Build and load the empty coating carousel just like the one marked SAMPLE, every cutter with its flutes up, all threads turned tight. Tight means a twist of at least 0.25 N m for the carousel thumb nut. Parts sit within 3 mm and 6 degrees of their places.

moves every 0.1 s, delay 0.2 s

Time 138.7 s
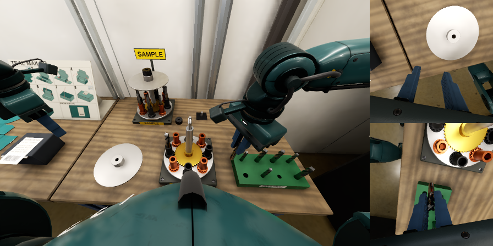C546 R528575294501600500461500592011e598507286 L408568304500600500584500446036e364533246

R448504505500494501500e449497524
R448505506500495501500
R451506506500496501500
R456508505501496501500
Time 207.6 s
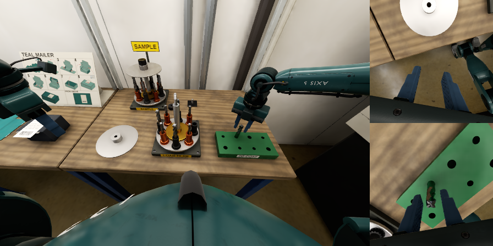C546 R557601334500600500581500441030e607521284 L408567304500600500584500446036e364532246

R500500500
hold
R500500500500500500470
hold
hold
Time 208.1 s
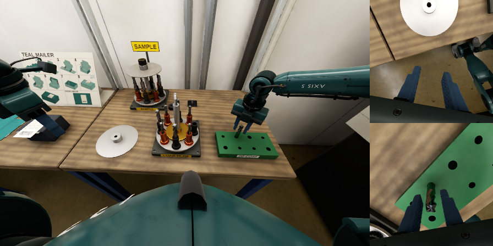C546 R557602334500600500581500441029e607521284 L408567304500600500584500446036e364532246

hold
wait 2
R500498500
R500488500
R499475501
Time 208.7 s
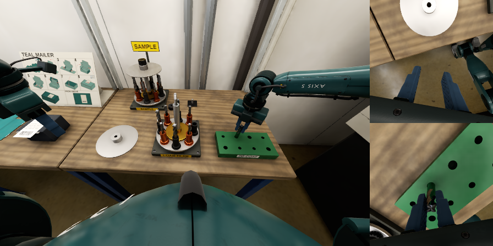C546 R557602334500600500581500441016e607521284 L408567304500600500584500446036e364532246

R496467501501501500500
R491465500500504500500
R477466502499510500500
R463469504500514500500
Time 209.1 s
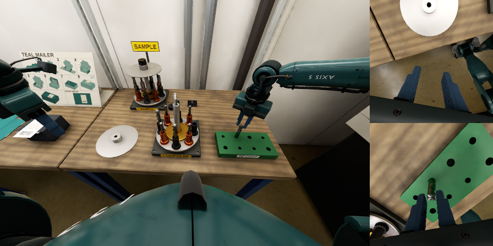C546 R556590334500600501580500440017e607516283 L408567304500600500584500446036e364532246

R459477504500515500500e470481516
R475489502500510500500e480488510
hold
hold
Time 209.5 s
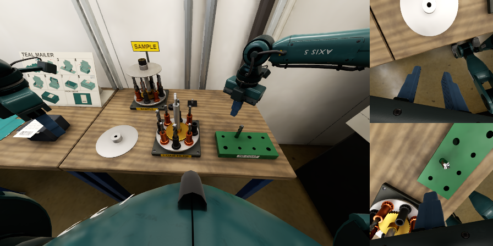C546 R541578336500600500566500425000e597509288 L408567304500600500584500446036e364532246

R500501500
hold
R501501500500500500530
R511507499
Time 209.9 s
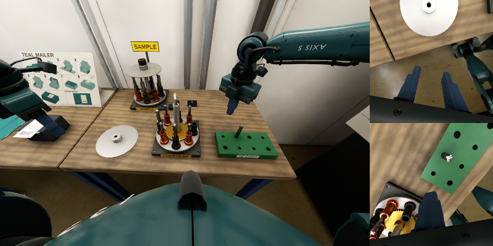C546 R541578336500600500565501424000e597509288 L408567304500600500584500446036e364532246

R522516498500499500500
R528521497500498500500
R530523497500498500500
R525519498
